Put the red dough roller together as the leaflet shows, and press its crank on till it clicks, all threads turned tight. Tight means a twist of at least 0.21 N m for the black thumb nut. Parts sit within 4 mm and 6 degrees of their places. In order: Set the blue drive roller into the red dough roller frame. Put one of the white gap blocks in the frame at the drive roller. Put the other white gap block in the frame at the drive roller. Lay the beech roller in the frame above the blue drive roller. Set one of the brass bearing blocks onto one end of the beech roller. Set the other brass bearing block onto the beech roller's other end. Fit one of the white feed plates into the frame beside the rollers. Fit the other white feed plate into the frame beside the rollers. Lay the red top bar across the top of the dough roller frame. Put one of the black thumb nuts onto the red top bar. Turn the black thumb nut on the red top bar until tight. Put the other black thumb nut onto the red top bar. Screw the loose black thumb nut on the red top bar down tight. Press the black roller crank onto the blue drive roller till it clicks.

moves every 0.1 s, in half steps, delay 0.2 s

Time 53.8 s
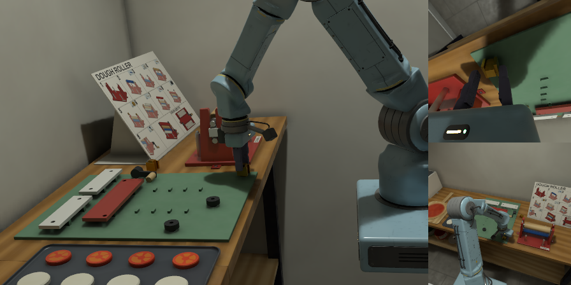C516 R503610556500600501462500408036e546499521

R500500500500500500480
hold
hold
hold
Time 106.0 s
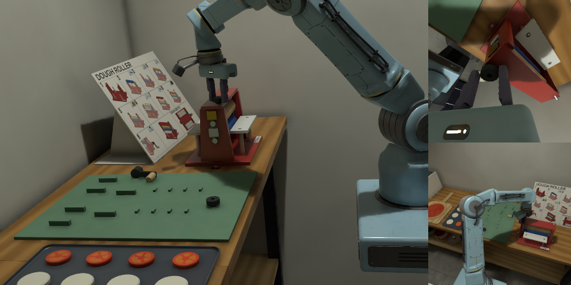C516 R491573593500600500426500567036e536505527

R496500483500388500500e532476526
R501500483500388500500e531478524
R504500484500388500500e532482522
R508498486500388500500e532482522
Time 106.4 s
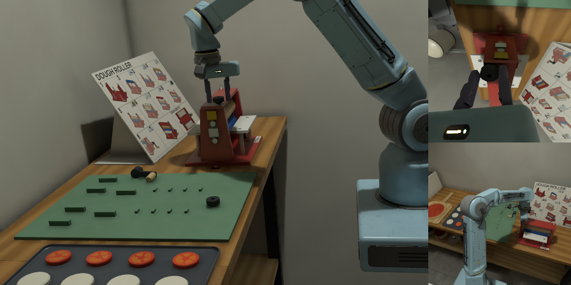C516 R490573589500600501401500487036e544499534

R512498488500390500500
R513500490500388500500
R514500493500388500500
R515500495500390500500
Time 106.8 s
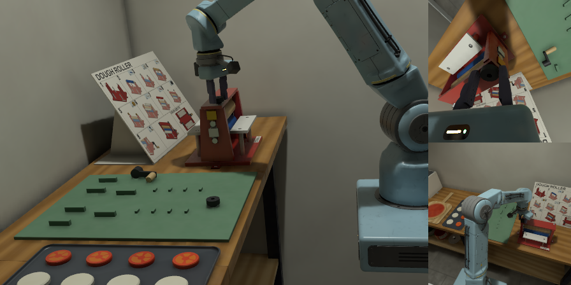C516 R492573586500600500445500416036e551495539

R518500499500394500500
R516500502502396501500
R515500506502396501500
R512500507500400500500
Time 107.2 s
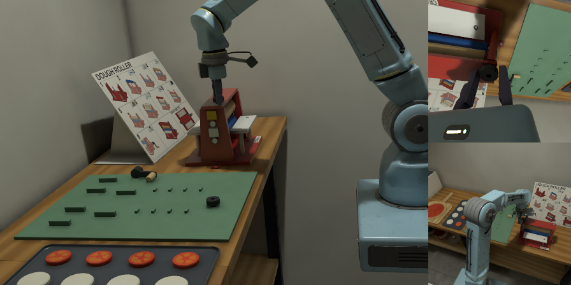C516 R495573586500600501525501403036e557492544

R509500510500402500500e508498512
R506500511500410500500
R502500510500428500500
R499500508500460500484
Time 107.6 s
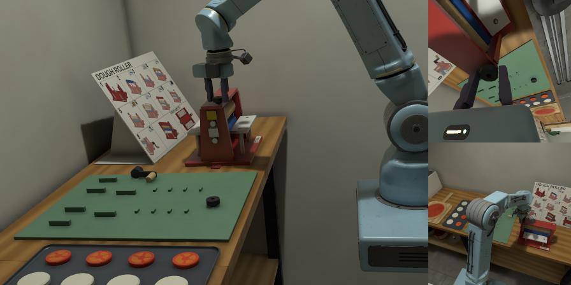C516 R497573587500600501585501447036e561491547

R497500501500510500500
R496500494500554500500
R493500491500584500500
R491500490500598500500
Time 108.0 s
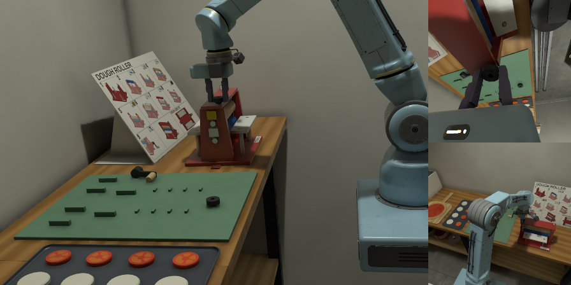C516 R497573588500600501588501453029e561491548

R490500492500602500500
R490500494500604500500
R488498497500604500500e479508478
R487498499500606500500
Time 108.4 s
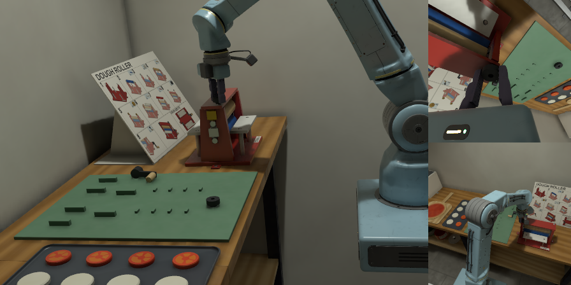C516 R495573587500600501530501405028e558492545

R487498501500608500500
R488498504500610500500
R488498508502612501500
R492498510500612500500
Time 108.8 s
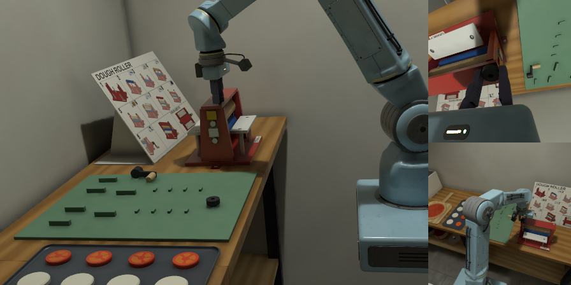C516 R493573587500600500460500409028e554494541

R493498512500612500500e469516474
R496498514500612500500e467520471
R499500513500612500500
R503500514500614500500
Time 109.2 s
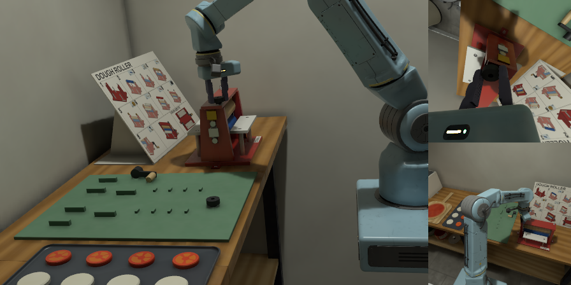C516 R490573589500600500402500481028e546498535

R505500513500614500500
R508500512500612500500
R511500509500610500500e463530465
R512500507500614500500
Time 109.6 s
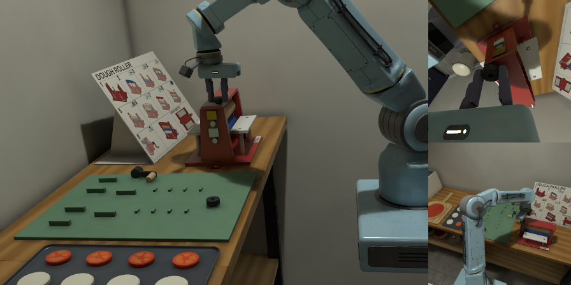C516 R491573592500600500416500554028e541502531

R513500505501614498500
R514500502500610500500
R515500500500612500500
R514500497500610500500
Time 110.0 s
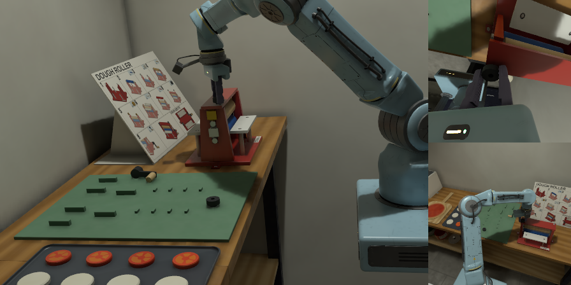C516 R494574593500600500497500600028e530511521

R511500494500592500500
R509500495500566500500
R504498495500536500500e482524491
hold
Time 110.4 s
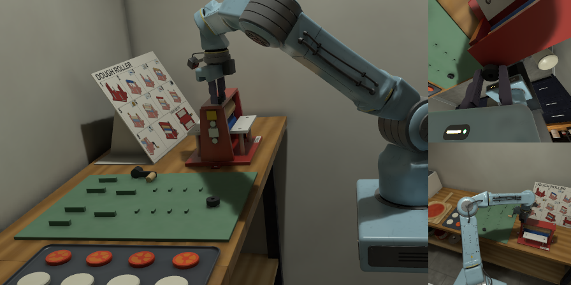C516 R496574593500600500558500582028e524519516

hold
R499498502500476500510
R498500506500448500507
R492500508500418500500
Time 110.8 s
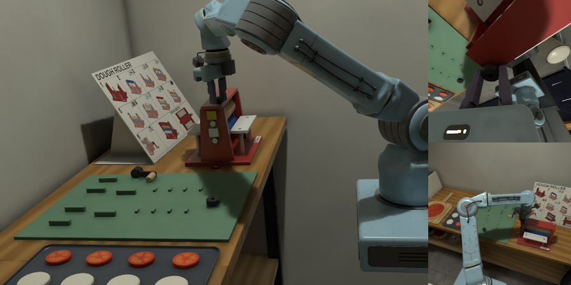C516 R496574593500600500561500579031e522521515

R486500507500396500500
R485498505500386500500
R483498499500388500500
R484500496500388500500
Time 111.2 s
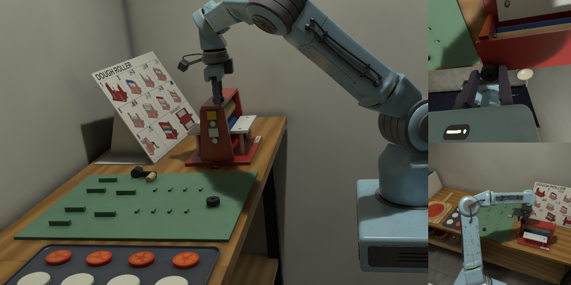C516 R494574594499600500503500600035e528513520

R486500492500388500500
R488500488500388500500e532472528
R491500485500386500500e531476526
R493500484501388498500
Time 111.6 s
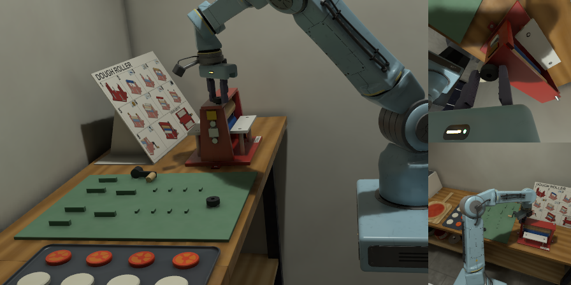C516 R491574592499600500419500559035e539503530

R498498484500388500500
R501500483500390500500
R504500484500388500500
R506500485500388500500
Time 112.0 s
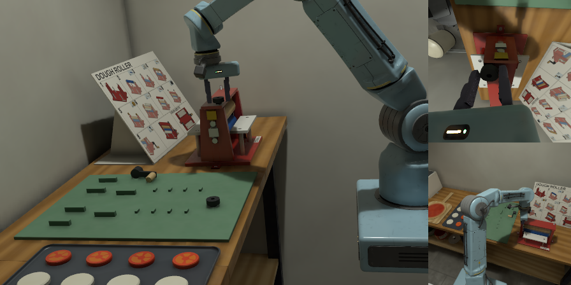C516 R490573589500600500403500477035e546498536

R510500487500388500500
R514500488500388500500e529486514
R516500493500390500500e527488513
R517500496500390500500e526488515
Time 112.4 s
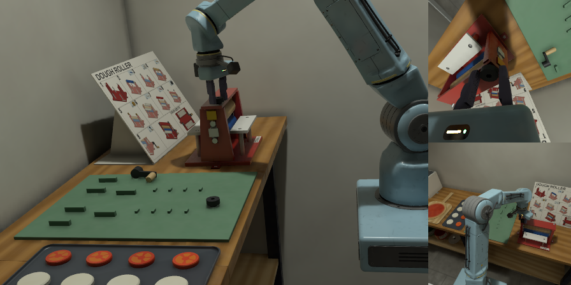C516 R492573586500600500446500416035e551495540

R517500501500392500500
R514500502502396501500
R513500505500398500500
R512498507500400500500
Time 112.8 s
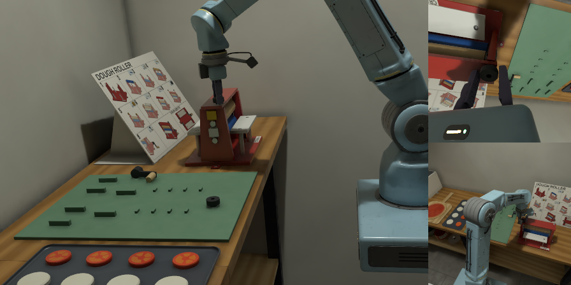C516 R495574586500600501535501406035e558492544

R511500511500400500500
R508500512500410500500
R502500512500426500500
R498500506500462500485
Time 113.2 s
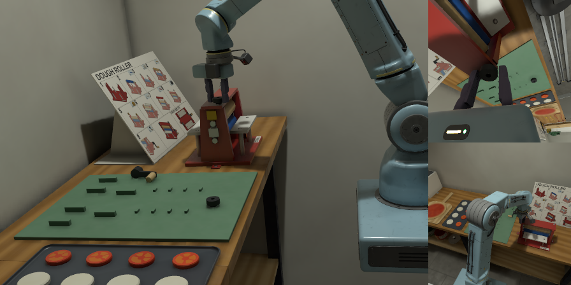C516 R498573588500600501589501455035e561491548

R498500499500510500500
R496500494500554500500
R495500491500584500500
R493500491499598502500e485504479
